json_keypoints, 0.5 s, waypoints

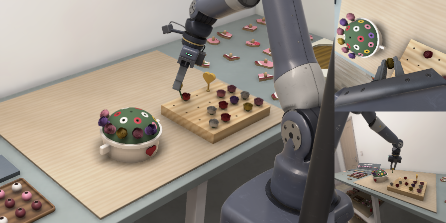R 554 -72 156, 9 32 -94, 66 -73 -19, 21. Base. Camera -461 935 881, 63 -60 -50, -68 -74 3
{"arm": {"points": [543.2, -110.3, 268.8, 540.4, -56.9, 159.4, 567.4, -87.0, 151.7]}, "base": [0.0, 0.0, 0.000]}

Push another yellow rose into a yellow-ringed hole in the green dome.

{"arm": {"points": [672.9, 55.5, 263.9, 648.4, 93.0, 151.1, 660.8, 60.3, 143.2]}, "base": [0.0, -0.1, 0.000]}
